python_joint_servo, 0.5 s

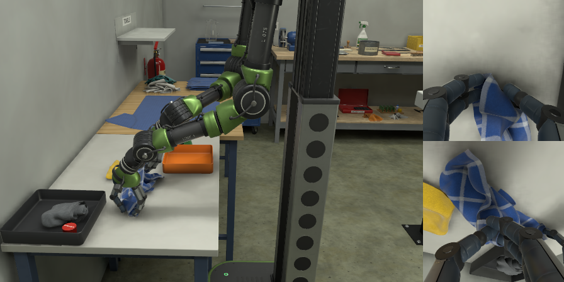R joints -48 2 77 -49 -73 -60, 451 43 87, 33 19 -93, -60 80 -5, 0, tips 0 -3 144, 12 -1 146, -12 3 147. L joints 2 -1 72 16 -33 155, 487 218 17, -2 0 -100, 98 -21 -2, 26, tips 0 22 145, 12 -21 146, -12 -21 146. Torso joints 824. Base. Camera 221 1305 686, 0 -93 -37, -100 -1 1
right.servo_j([-0.830, 0.030, 1.348, -0.849, -1.282, -1.041])
right.gripper.move(0.000)
right.move_thumb(0.000, -0.003, 0.144)
right.move_index(0.012, -0.001, 0.146)
right.move_middle(-0.012, 0.003, 0.147)
left.servo_j([0.033, -0.019, 1.251, 0.281, -0.582, 2.713])
left.gripper.move(0.026)
left.move_thumb(0.000, 0.022, 0.145)
left.move_index(0.012, -0.021, 0.146)
left.move_middle(-0.012, -0.021, 0.146)
torso.move(0.824)
base.move(0.000, 0.000, 0.000)

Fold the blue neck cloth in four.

right.servo_j([-0.831, 0.028, 1.352, -0.849, -1.284, -1.041])
right.move_thumb(0.000, 0.015, 0.133)
right.move_index(0.012, -0.016, 0.137)
right.move_middle(-0.012, -0.016, 0.137)
left.servo_j([0.036, -0.039, 1.268, 0.289, -0.577, 2.704])
left.gripper.move(0.011)
left.move_thumb(0.000, 0.014, 0.145)
left.move_index(0.012, -0.014, 0.146)
left.move_middle(-0.012, -0.014, 0.146)
